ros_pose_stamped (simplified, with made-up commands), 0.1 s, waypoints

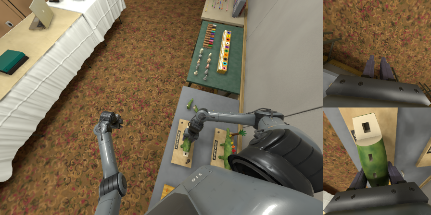R 152 -238 130, -23 25 -94, -74 -67 0, 56. L 530 133 170, 0 0 -100, 87 -50 0, 20. Base. Camera 206 -31 995, 30 -20 -93, -56 -83 0
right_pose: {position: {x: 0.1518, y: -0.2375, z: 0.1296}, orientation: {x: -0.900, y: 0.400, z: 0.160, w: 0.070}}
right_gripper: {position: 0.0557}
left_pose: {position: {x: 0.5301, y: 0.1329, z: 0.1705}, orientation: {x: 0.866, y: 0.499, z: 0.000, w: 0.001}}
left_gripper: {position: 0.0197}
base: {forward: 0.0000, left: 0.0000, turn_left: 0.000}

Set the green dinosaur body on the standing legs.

right_pose: {position: {x: 0.1526, y: -0.2381, z: 0.1196}, orientation: {x: -0.900, y: 0.400, z: 0.159, w: 0.070}}
right_gripper: {position: 0.0457}
left_pose: {position: {x: 0.5305, y: 0.1332, z: 0.1696}, orientation: {x: 0.869, y: 0.495, z: 0.000, w: 0.002}}
base: {forward: 0.0002, left: -0.0004, turn_left: 0.000}
